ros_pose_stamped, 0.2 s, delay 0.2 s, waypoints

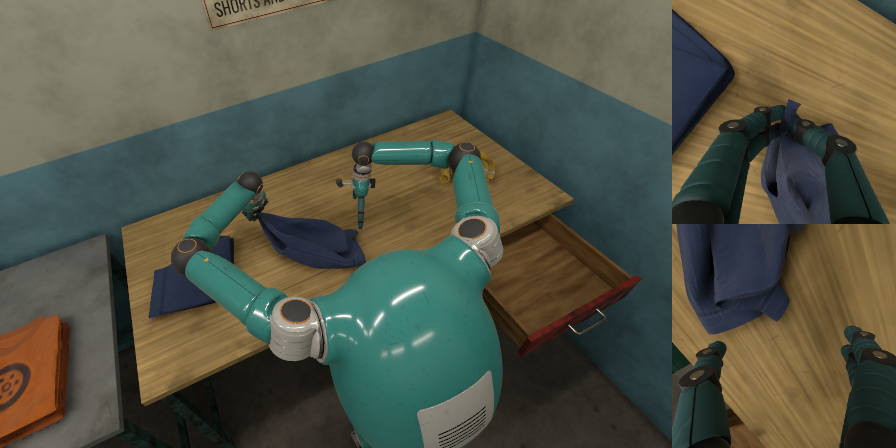R 503 -145 921, 1 10 -100, 91 -42 -4, 126, tips 0 -75 146, 12 74 147, -12 74 147. L 658 183 935, 42 1 -91, 31 -94 14, 0, tips 0 10 146, 12 -4 147, -12 -5 147. Base. Camera -338 269 1871, 63 -24 -73, -43 -90 -8
right_pose: {position: {x: 0.5033, y: -0.1445, z: 0.9210}, orientation: {x: -0.841, y: -0.538, z: -0.029, w: 0.040}}
right_gripper: {position: 0.1261}
right_thumb: {thumb_x: 0.0000, thumb_y: -0.0749, thumb_z: 0.1456}
right_index: {index_x: 0.0115, index_y: 0.0737, index_z: 0.1467}
right_middle: {middle_x: -0.0115, middle_y: 0.0737, middle_z: 0.1467}
left_pose: {position: {x: 0.6583, y: 0.1829, z: 0.9353}, orientation: {x: 0.961, y: 0.171, z: 0.214, w: 0.035}}
left_gripper: {position: 0.0000}
left_thumb: {thumb_x: 0.0000, thumb_y: 0.0099, thumb_z: 0.1459}
left_index: {index_x: 0.0115, index_y: -0.0045, index_z: 0.1470}
left_middle: {middle_x: -0.0115, middle_y: -0.0054, middle_z: 0.1469}
base: {forward: 0.0000, left: 0.0000, turn_left: 0.000}

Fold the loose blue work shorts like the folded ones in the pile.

right_pose: {position: {x: 0.5045, y: -0.1404, z: 0.9219}, orientation: {x: -0.830, y: -0.557, z: -0.010, w: 0.013}}
right_index: {index_x: 0.0115, index_y: 0.0736, index_z: 0.1468}
right_middle: {middle_x: -0.0115, middle_y: 0.0736, middle_z: 0.1468}
left_pose: {position: {x: 0.6583, y: 0.1829, z: 0.9343}, orientation: {x: 0.961, y: 0.171, z: 0.213, w: 0.035}}
left_thumb: {thumb_x: 0.0000, thumb_y: -0.0152, thumb_z: 0.1319}
left_index: {index_x: 0.0115, index_y: 0.0147, index_z: 0.1368}
left_middle: {middle_x: -0.0115, middle_y: 0.0132, middle_z: 0.1372}
base: {forward: -0.0005, left: -0.0001, turn_left: 0.000}
